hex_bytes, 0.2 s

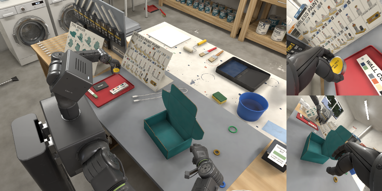R 221 890 535, -2 93 37, -4 -37 93, 34, tips 13 16 104, 17 62 105, 4 62 105, -10 63 102, -23 64 92. L -202 979 1285, 0 100 -1, -62 0 -78, 50, tips 13 -7 105, 18 -71 105, 3 -69 105, -10 -63 102, -23 -65 92. Base. Camera 1089, 0 69 72, 100 0 0

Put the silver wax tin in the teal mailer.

80080080080080080095C800800800800800800800800800800800800800800800A318A47A878183A8CC8E7800800800800800800800800800800800800800800800800800800
